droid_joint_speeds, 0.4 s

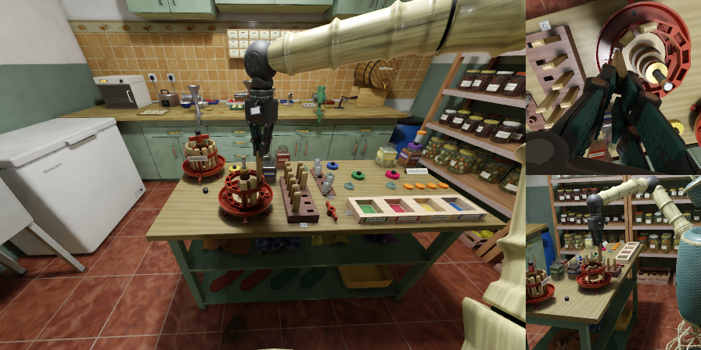R joints 147 31 54 105 -45 -80 91, 642 -90 256, 0 0 -100, 60 80 0, 9. Torso joints 400. Base. Head -9 33. Camera 138 -14 488, 83 -13 -54, -16 -99 0

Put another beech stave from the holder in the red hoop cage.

[-0.01, 0.00, -0.03, 0.04, -0.02, 0.05, 0.01, 1.00, 0.000, 0.000, 0.000, 0.000, 0.00, 0.00]
